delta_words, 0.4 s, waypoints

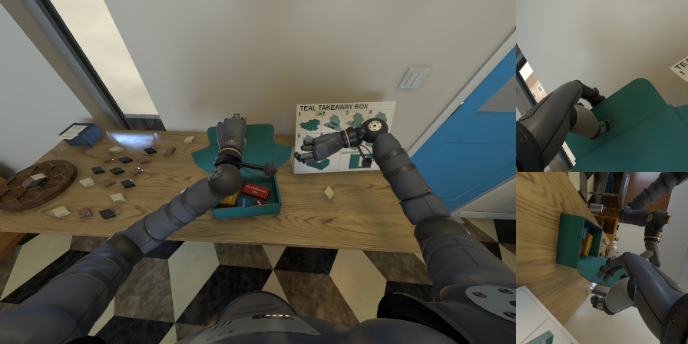R 165 432 469, -56 57 59, -73 0 -69, 35, tips 15 22 124, 24 72 125, 6 72 125, -10 40 66, -22 39 60. L -55 332 459, 1 57 82, -1 82 -57, 21, tips 15 -29 125, 24 -65 126, 6 -65 126, -10 -40 66, -21 -39 59. Base. Head -6 49. Camera 615, 0 76 66, 100 0 0

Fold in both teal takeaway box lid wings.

R right 0t500500501i501500500m500500500r500500500l501501499 L down 4 near 4 tipaway 9 close 1t500500500i499502499m500500500r500500500l500500499
